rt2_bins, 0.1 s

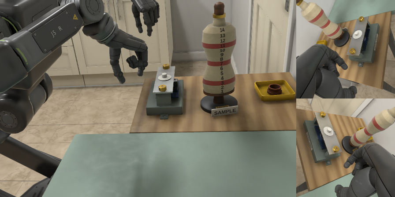R 396 -174 176, 0 0 -100, 74 67 0, 24, tips 14 20 124, 15 75 125, 6 43 74, -10 40 66, -21 39 59. L 391 175 183, 0 -1 -100, -64 77 -1, 24, tips 15 -20 124, 15 -74 125, 6 -43 74, -10 -40 66, -21 -39 59. Base. Camera 559 -919 518, -15 86 -48, 99 11 -10

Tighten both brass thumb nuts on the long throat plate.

0 127 126 129 128 128 133 190 128 128 128 128 128 128 128 128 128 128 128 128 128 128 128 128 128 128 128 128 128 191 128 128 128 128 128 128 128 128 128 128 128 128 128 128 128 128 128 128
